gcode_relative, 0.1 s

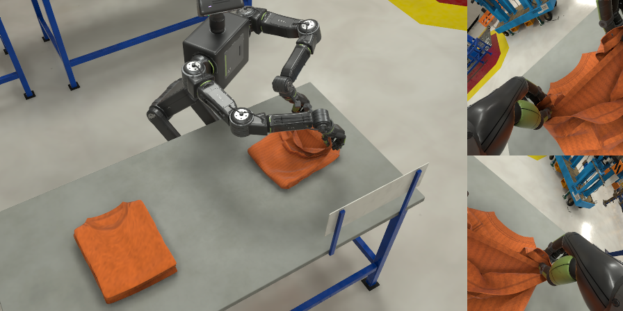R 615 -116 110, -5 -10 -99, 48 87 -12, 0, tips 17 45 121, 22 59 126, 4 56 124, -12 54 122, -28 55 109. L 436 -33 105, -7 -10 -99, -56 -82 12, 0, tips 17 -45 122, 21 -60 126, 4 -58 124, -13 -54 122, -28 -56 109. Base. Camera 1007 -1514 1721, -33 55 -77, 86 51 -1

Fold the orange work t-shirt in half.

T1 G91 G1 X1.6 Y2.9 Z-8.5 A-0.9 B0.4 C0.2 S0.0
T2 G91 G1 X1.8 Y2.6 Z-8.1 A-0.7 B0.5 C0.9 S0.0
